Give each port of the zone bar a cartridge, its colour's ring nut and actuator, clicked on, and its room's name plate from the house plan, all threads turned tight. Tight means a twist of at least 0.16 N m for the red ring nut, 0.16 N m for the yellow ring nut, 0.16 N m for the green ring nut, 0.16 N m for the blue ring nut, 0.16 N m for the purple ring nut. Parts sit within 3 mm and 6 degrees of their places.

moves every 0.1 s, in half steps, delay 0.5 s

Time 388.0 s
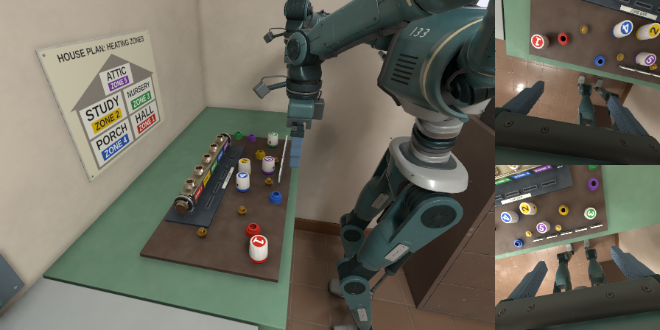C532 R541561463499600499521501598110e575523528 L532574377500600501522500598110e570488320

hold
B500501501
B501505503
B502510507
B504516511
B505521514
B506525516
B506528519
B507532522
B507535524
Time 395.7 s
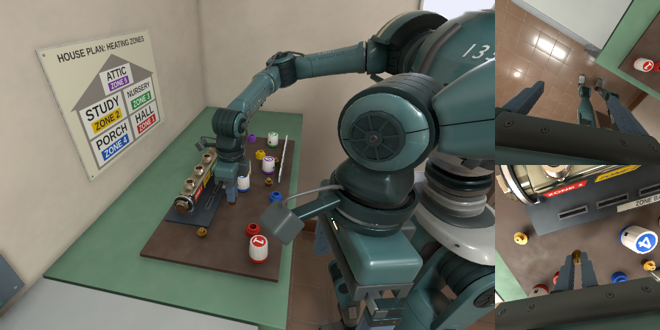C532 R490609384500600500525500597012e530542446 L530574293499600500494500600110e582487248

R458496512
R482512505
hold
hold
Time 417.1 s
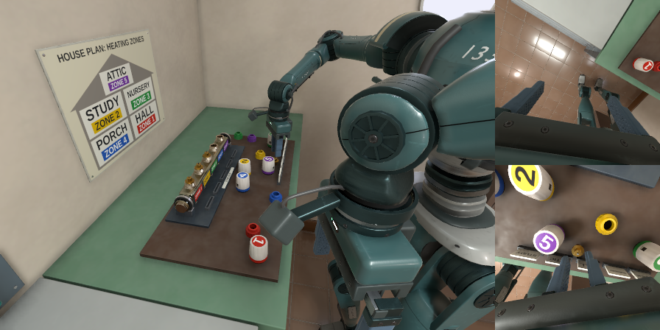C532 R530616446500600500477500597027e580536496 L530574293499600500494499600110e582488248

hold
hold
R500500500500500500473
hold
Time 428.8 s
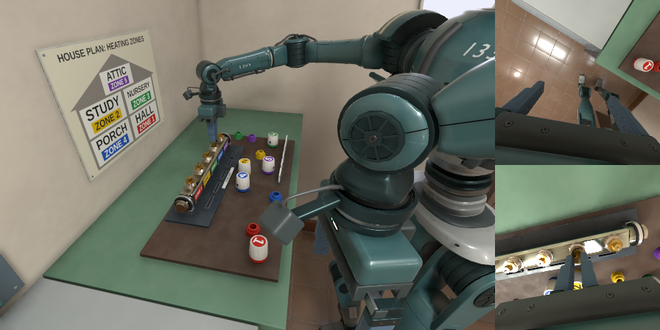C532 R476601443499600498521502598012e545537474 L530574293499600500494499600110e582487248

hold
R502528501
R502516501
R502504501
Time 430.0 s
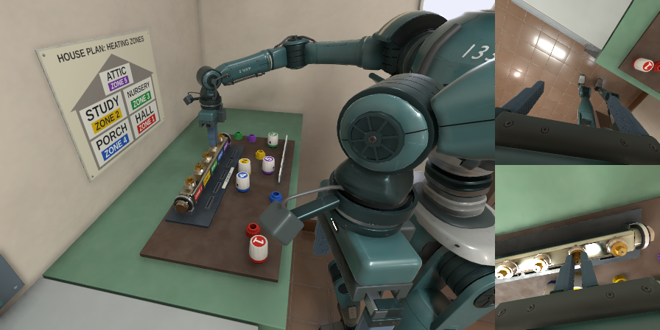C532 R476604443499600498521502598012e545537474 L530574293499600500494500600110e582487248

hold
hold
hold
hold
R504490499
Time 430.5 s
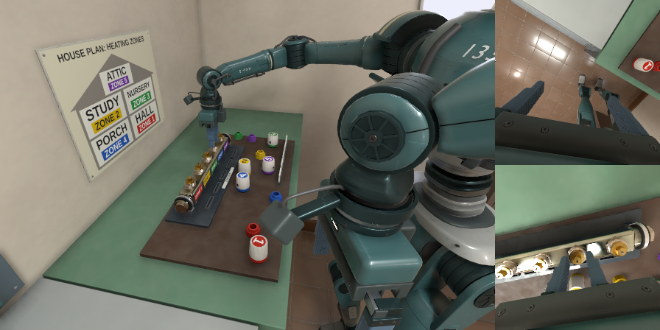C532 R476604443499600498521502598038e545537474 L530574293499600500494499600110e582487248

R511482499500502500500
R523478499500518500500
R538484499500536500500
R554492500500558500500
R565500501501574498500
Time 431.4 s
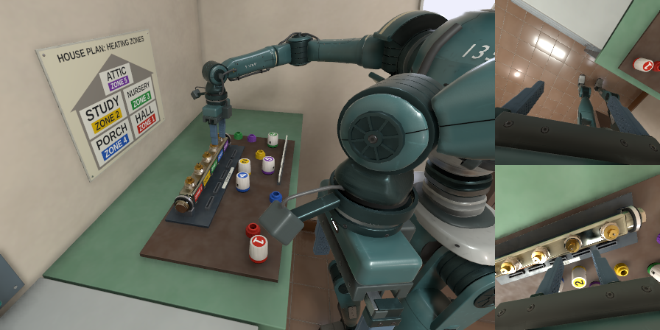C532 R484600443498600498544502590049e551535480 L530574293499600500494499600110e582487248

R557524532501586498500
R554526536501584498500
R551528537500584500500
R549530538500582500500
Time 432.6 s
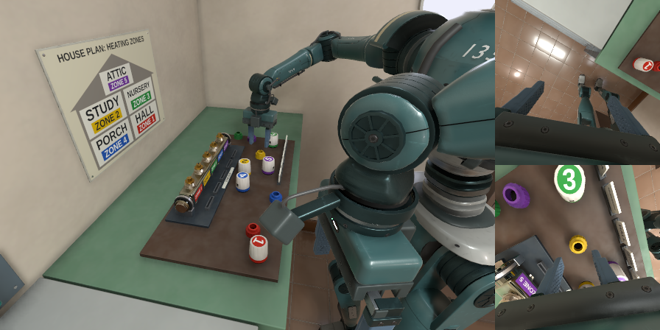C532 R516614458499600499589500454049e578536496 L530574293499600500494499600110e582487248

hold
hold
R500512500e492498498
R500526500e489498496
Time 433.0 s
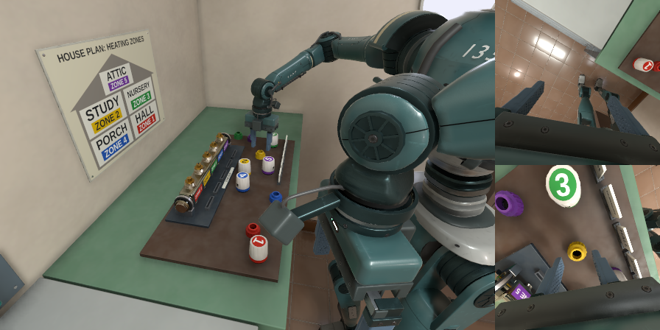C532 R517617459499600500589501454049e578536496 L530574293499600500494499600110e582487248

R500532500e489508495
R500532500e491512495
R499526502e491510495
R498516499e494502498
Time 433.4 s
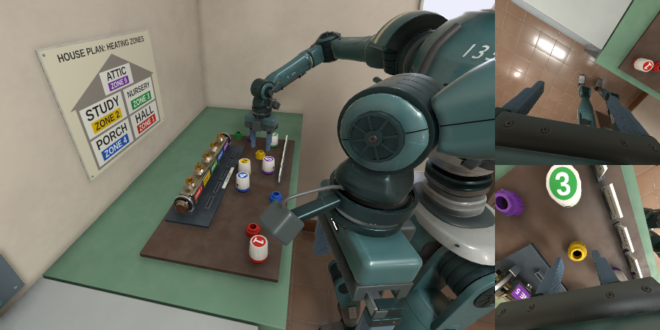C532 R517618459499600500589501454049e578536496 L530574293499600500494500600110e582487248

R500508500e498500499
hold
hold
hold
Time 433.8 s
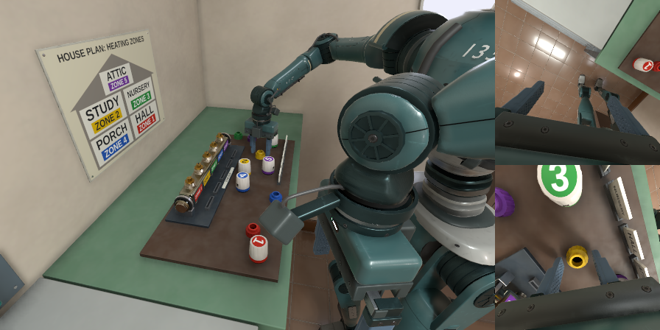C532 R517624459499600500589501454049e576538495 L530574293499600500494500600110e582487248

R500500500500500500460
R500500500500500500460
R500500500500500500460
R500500500501500498463
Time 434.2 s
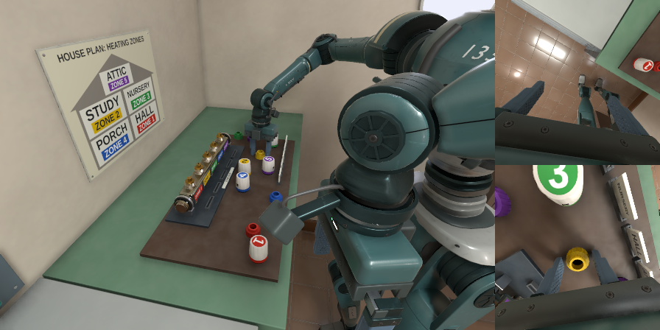C532 R517625459499600500589501454049e575538495 L530574293499600500494500600110e582487248

hold
hold
R499492497
R495476494
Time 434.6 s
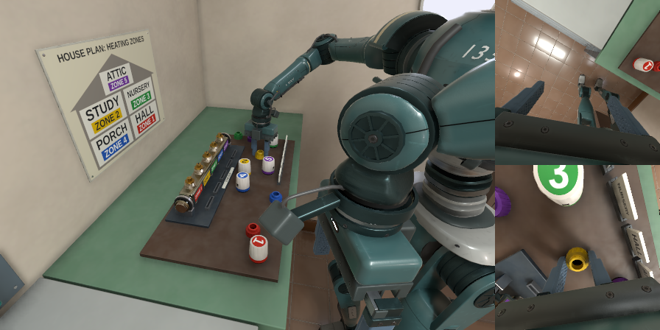C532 R517625459499600500589501454036e575538495 L530574293499600500494499600110e582487248

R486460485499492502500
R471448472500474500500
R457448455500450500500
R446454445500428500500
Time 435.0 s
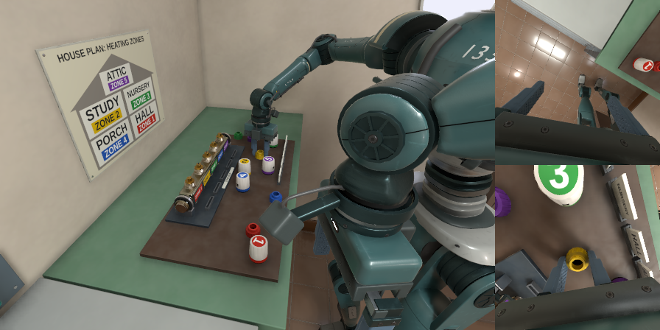C532 R517624459500600500589500454036e575538494 L530574293499600500494500600110e582488248

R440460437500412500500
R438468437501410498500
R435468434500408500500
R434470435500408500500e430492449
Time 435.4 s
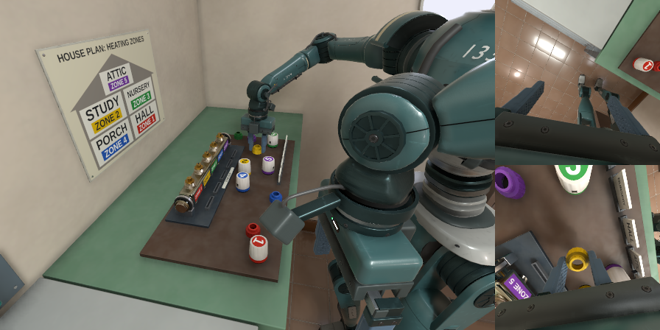C532 R511615453499600500596500471037e571537493 L530574293499600500494500600110e582487248

R436470436500408500500
R439470435500408500500
R439470435498408499500
R436470436497410501500
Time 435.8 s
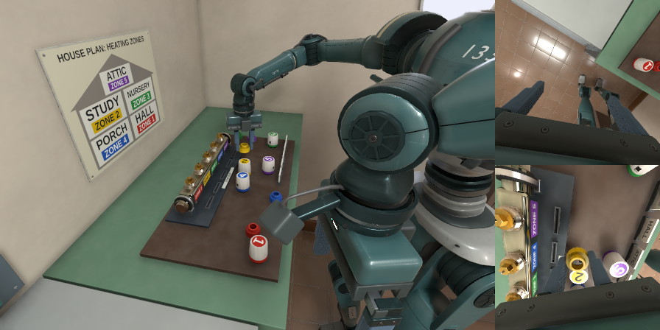C532 R498607440500600500594500534036e557538485 L530574293499600500494500600110e582487248

R436470436499418502500
R439474435500436500500
R443482440500458500500
R452494452
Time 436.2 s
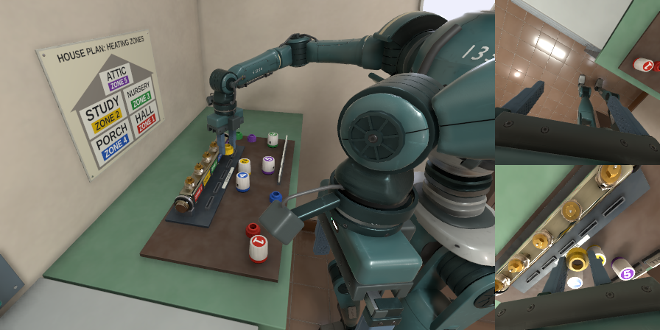C532 R485601426500600500553500585036e544536473 L530574293499600500494500600110e582488248

R470506470
R487514488499500502500
R497514497
R500508500
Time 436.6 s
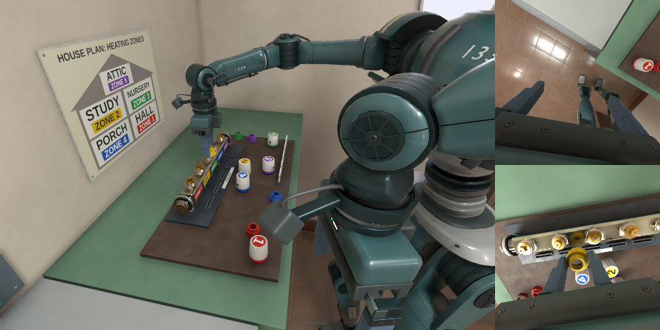C532 R473595413500600499508501600036e534535457 L530574293499600500494500600110e582488248

R500502500
hold
hold
R499508502
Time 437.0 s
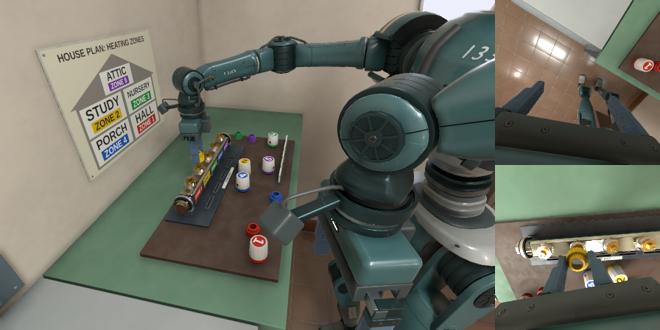C532 R469597409499600499506501600036e531536452 L530574293499600500494500600110e582488248

R499516502
R500524500
R500526500
R500522500
R500518500
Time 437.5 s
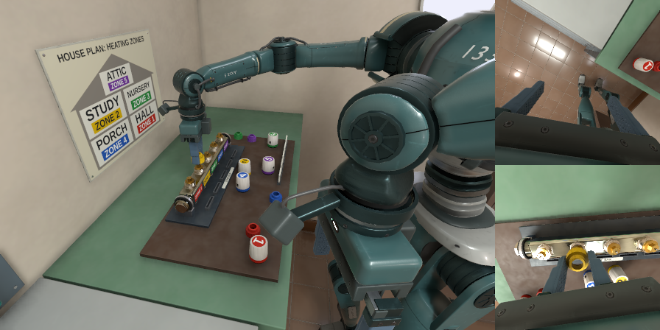C532 R469598409499600499506501600036e531536451 L530574293499600500494499600110e582488248

R500514500
R500512500500502500500
R500506500500520500500
R498506499500542500500
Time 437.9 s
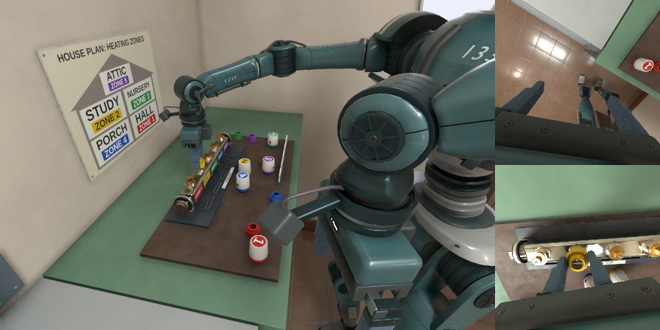C532 R469603409499600499506501600036e531538451 L530574293499600500494499600110e582488248

R498506499500570500500
R500504500500596500500
R500504500500608500500
R500504500500610500500
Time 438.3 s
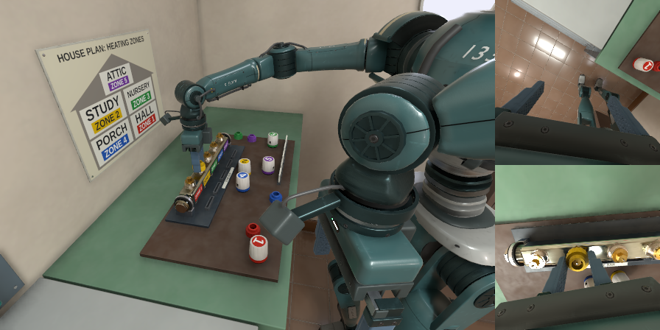C532 R469605409499600499512501599036e531539451 L530574293499600500494499600110e582488248

R500504500500612500500
R500504500500614500500
R500504500500612500500
R500504500500610500500
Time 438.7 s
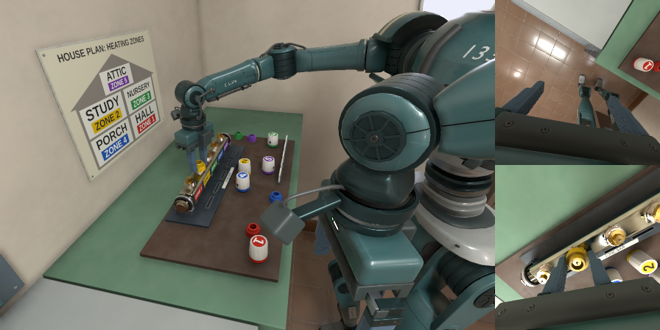C532 R469605409499600499567501575036e531540451 L530574293499600500494499600110e582488248

R500504500500610500500e500496500
R500504500500612500500
R500504500500612500500
R500504500500610500500
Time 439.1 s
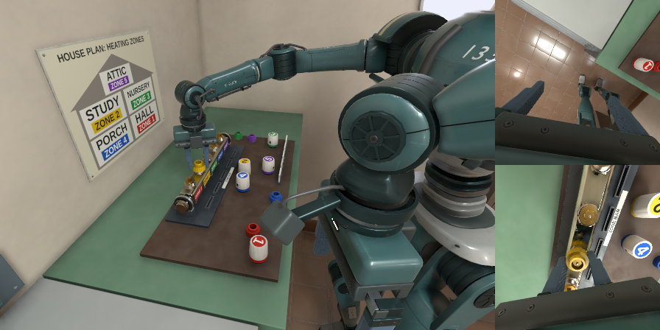C532 R469605409499600499600501504036e531540451 L530574293499600500494500600110e582488248

R500502500500610500500
R501502498500610500500
R501502498500612500500
R501502498500612500500
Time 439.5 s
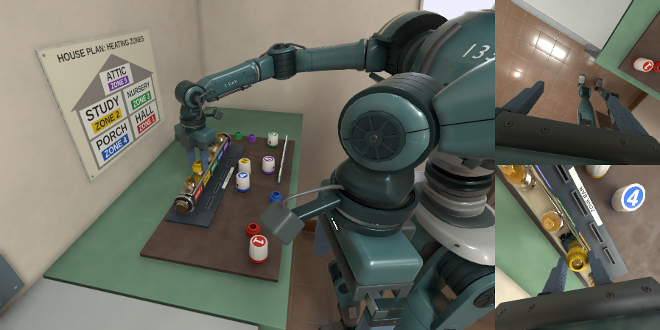C532 R468605409499600499573500432036e531540451 L530574293499600500494499600110e582487248

R501502498500610500500
R501502498500610500500
R501502498500608500500
R501502498500612500500
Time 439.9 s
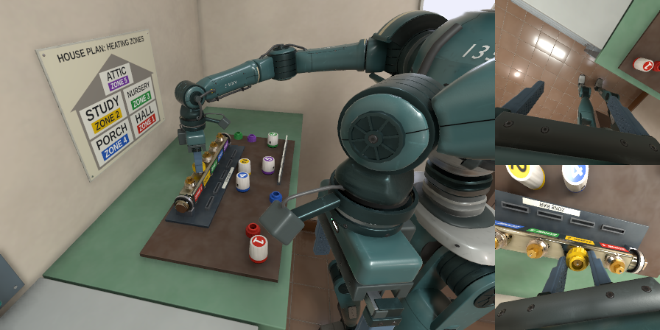C532 R468605409499600499503499400036e532541451 L530574293499600500494500600110e582487248

R501502498500610500500
R501502498500612500500
R501500498500610500500
R499500497500610500500
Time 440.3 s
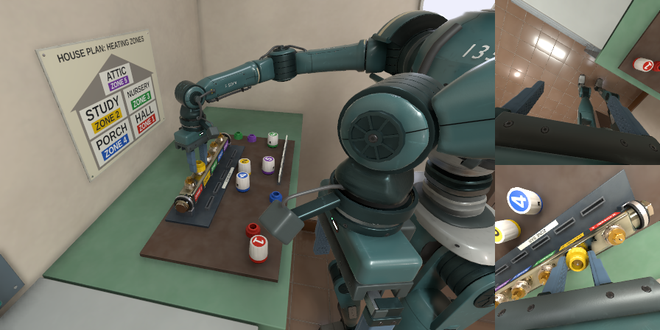C532 R468605409499600500431499428036e532541450 L530574293499600500494500600110e582487248

R499500497500612500500
R499500497500602500500e500494500
R499500497500566500500
hold
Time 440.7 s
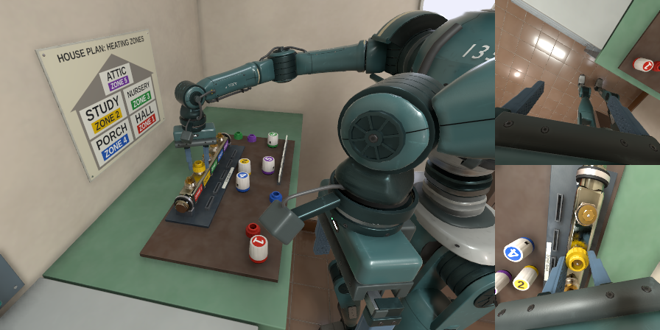C532 R469605409499600500400499499036e532542450 L530574293499600500494500600110e582487248

hold
hold
R499500497500500500510
R499500497500500500509
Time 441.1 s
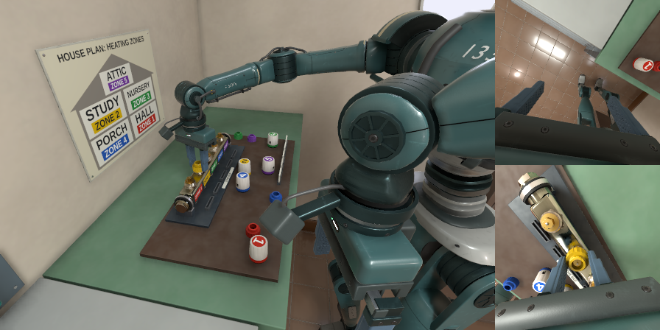C532 R469605409499600500421500562036e532542450 L530574293499600500494500600110e582488248

hold
hold
hold
hold
R499500502
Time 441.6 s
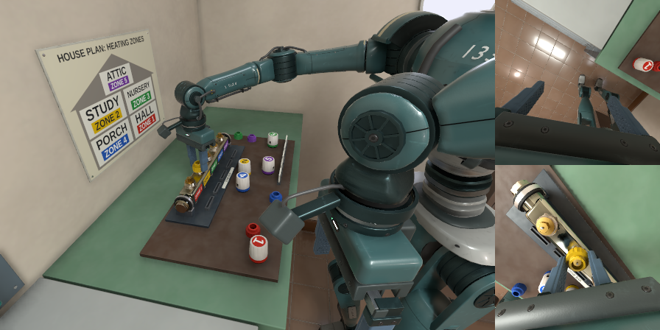C532 R469605409499600500423500564036e532542450 L530574293499600500494500600110e582488248

hold
R499500502500474500500
R500500500500430500500
R500500500500398500500
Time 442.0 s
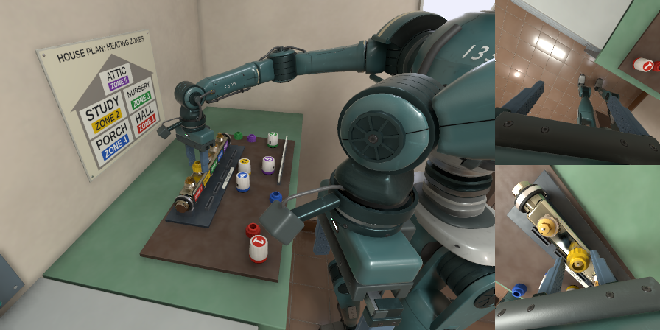C532 R468605409499600500423500564045e531542450 L530574293499600500494499600110e582488248

R500500500498386499500
R500500500498386499500
R500500500500384500500
R500500500500384500500
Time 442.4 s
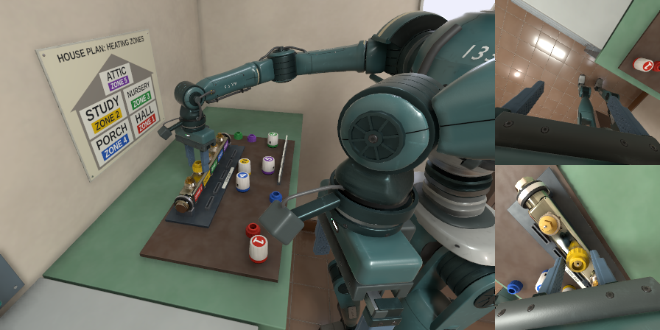C532 R468605409499600500411500545045e531542450 L530574293499600500494499600110e582488248

R500500500500384500500
R500500500500384500500
R500500500500386500500
R500500500500384500500
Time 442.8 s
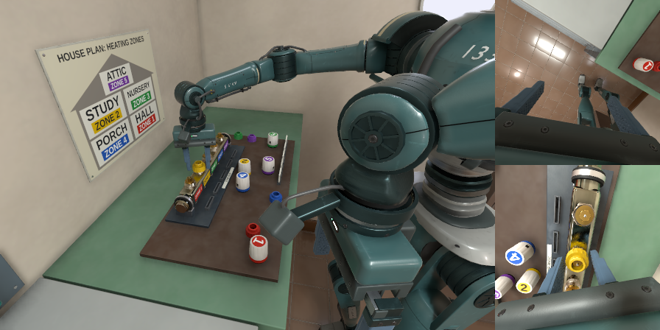C532 R468605409499600499406499465045e531541450 L530574293499600500494500600110e582488248

R500500500500382500500
R502500501500382500500
R502500501500384500500
R500498500500386500500
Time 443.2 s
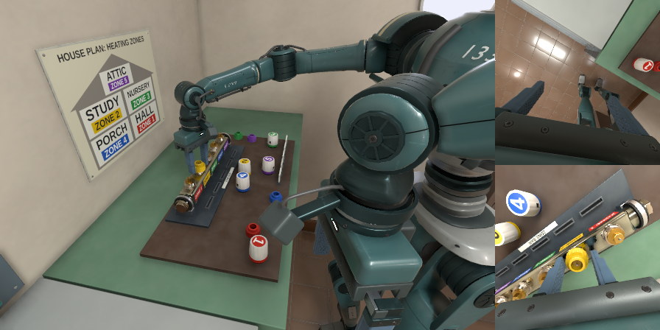C532 R468605409500600499462499407045e531541450 L530574293499600500494500600110e582488248

R498498499498384499500
R500500500498382499500
R500502500500384500500
R500500500500384500500
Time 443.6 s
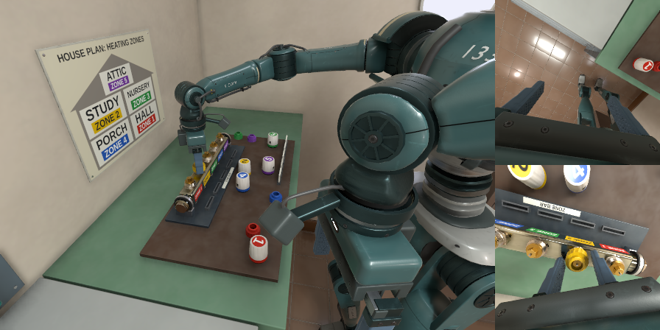C532 R469605409499600500544500410045e531540451 L530574293499600500494500600110e582488248

R500500500500384500500
R500500500500384500500
R500500500500384500500
R500500500500386500500
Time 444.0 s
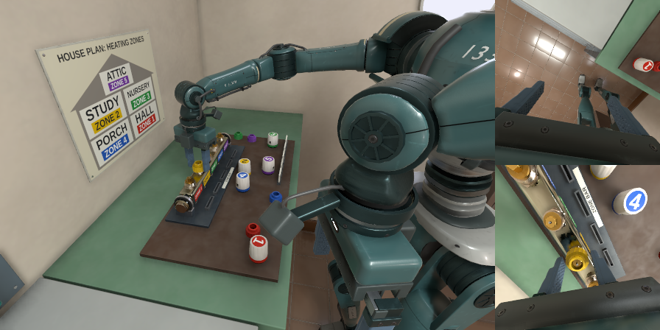C532 R469605409499600499596500471045e531540451 L530574293499600500494500600110e582488248

R500500500500384500500
R500500500500382500500
R498500499500384500500
R500500500500384500500
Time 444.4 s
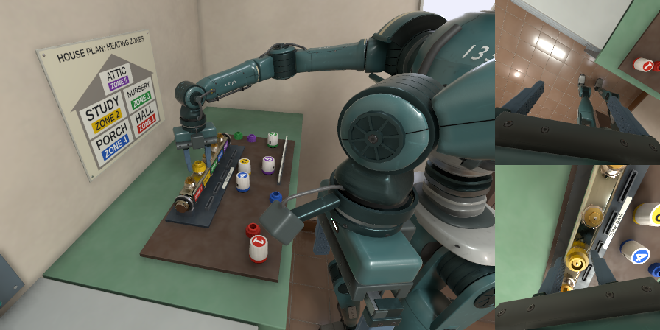C532 R469605409499600499585501552045e531540451 L530574293499600500494500600110e582488248

R500500500500386500500
R500500500500410500500
R500500500500454500500
hold
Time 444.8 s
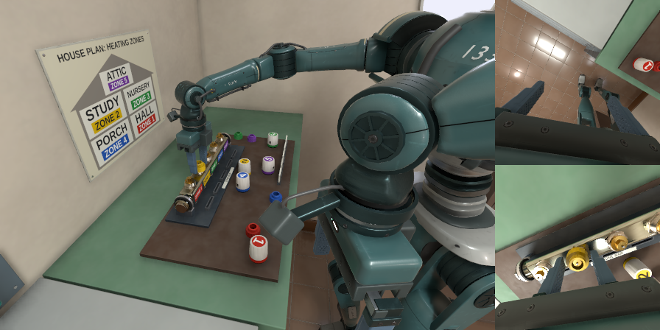C532 R468605409499600499518501598045e531539451 L530574293499600500494500600110e582488248

hold
R500500500501500498460
R500500500501500498460
R500500500500500500460
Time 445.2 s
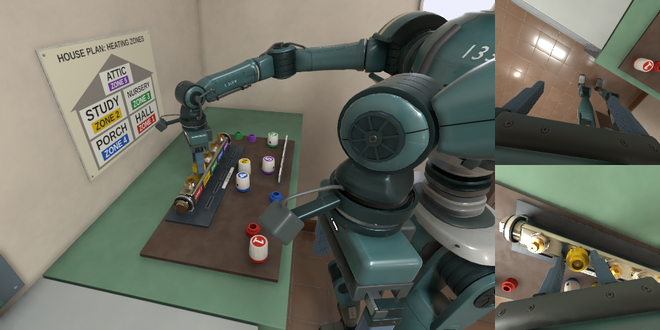C532 R468605409499600499458500591045e531539451 L530574293499600500494500600110e582488248

hold
R500500500500508500500
R500500500500548500500
R500500500500590500500
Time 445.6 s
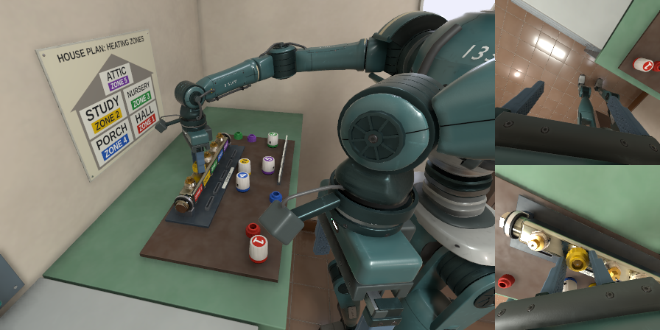C532 R468605409500600499458500591037e531539450 L530574293499600500494500600110e582488248

R500500500500610500500
R500500500500616500500
R500500500500618500500
R500500500500616500500
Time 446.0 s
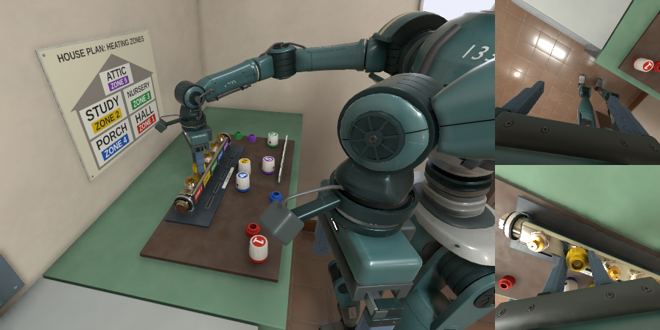C532 R468605409500600499470501595036e531539450 L530574293499600500494500600110e582488248

R500500500502614501500
R500500500502616501500e497494497
R500500500500618500500
R500500500500618500500
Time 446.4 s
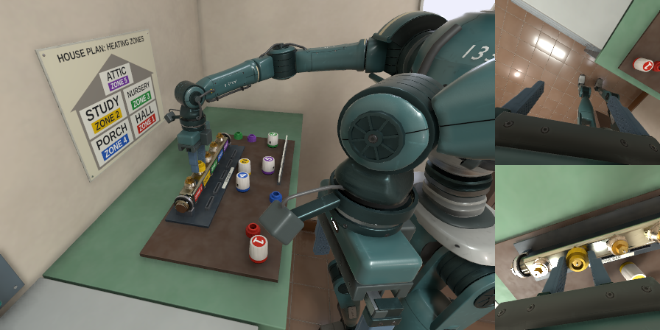C532 R468605409500600499549501587036e531540450 L530574293499600500494500600110e582488248

R500500500500616500500
R501500498500616500500
R501500498500618500500
R501500498500616500500
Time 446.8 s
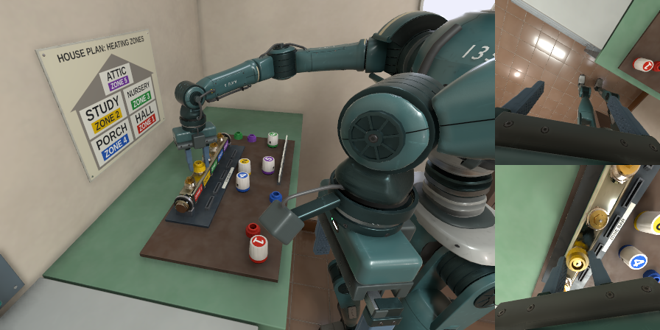C532 R469605409499600499597501523036e531539451 L530574293499600500494499600110e582487248

R501500498500614500500
R501500498500616500500
R501500498500618500500
R501500498500618500500
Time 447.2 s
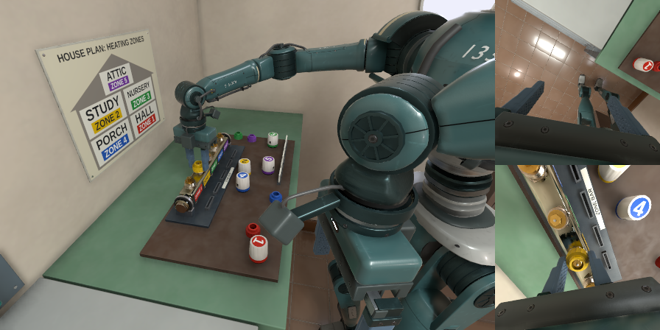C532 R469605409499600499582500443036e531540451 L530574293499600500494500600110e582488248

R501500498500616500500
R501500498500616500500
R501500498500616500500
R501500498500616500500
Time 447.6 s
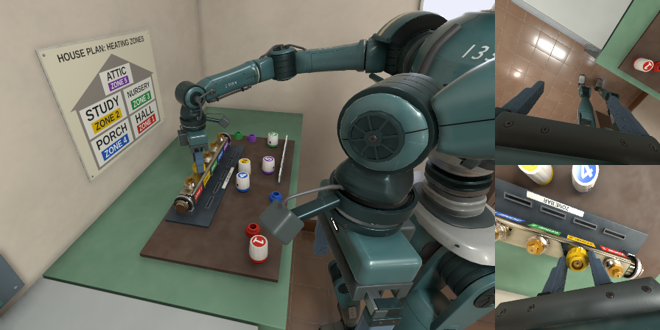C532 R469605409499600499513499401036e532541451 L530574293499600500494500600110e582488248

R501500498500618500500
R500500500500616500500
R500500500500616500500e498494499
R500500500500616500500
